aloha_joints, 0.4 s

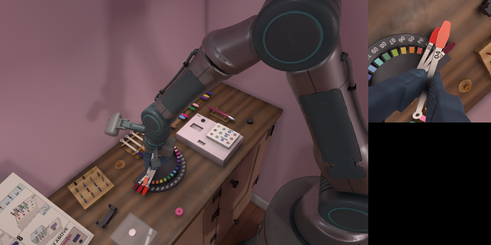R joints -18 24 119 11 21 65, 530 177 91, 24 15 -96, 81 52 28, 7. Torso joints 217. Camera 112 413 768, 49 -48 -73, -74 -67 -6
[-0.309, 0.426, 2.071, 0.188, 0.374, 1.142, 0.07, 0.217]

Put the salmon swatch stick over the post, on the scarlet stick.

[-0.309, 0.442, 2.076, 0.209, 0.353, 1.119, 0.05, 0.217]
